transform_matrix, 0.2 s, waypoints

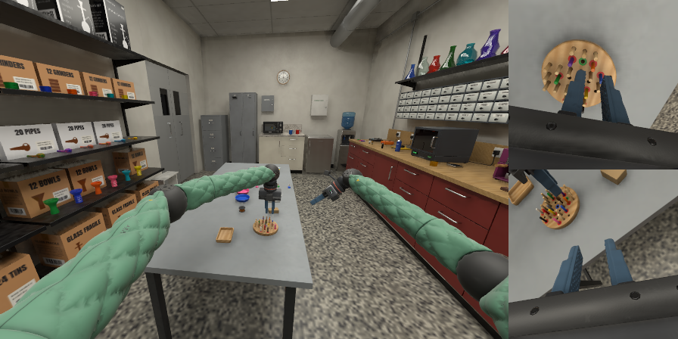R 1064 -91 145, 7 74 -67, 93 -29 -21, 30. L 1036 127 83, 0 0 -100, 4 -100 0, 20. Camera 160 19 574, 94 20 -29, 21 -98 0
right matrix: 0.351 0.934 0.073 1.064 0.612 -0.287 0.737 -0.091 0.709 -0.214 -0.672 0.145; gripper: 0.030
left matrix: 0.999 0.045 0.005 1.036 0.045 -0.999 0.002 0.127 0.005 -0.002 -1.000 0.083; gripper: 0.020

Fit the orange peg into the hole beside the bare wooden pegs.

right matrix: 0.350 0.934 0.073 1.064 0.612 -0.288 0.736 -0.091 0.709 -0.213 -0.673 0.146
left matrix: 0.999 0.044 0.004 1.037 0.044 -0.999 0.002 0.127 0.004 -0.002 -1.000 0.121; gripper: 0.037
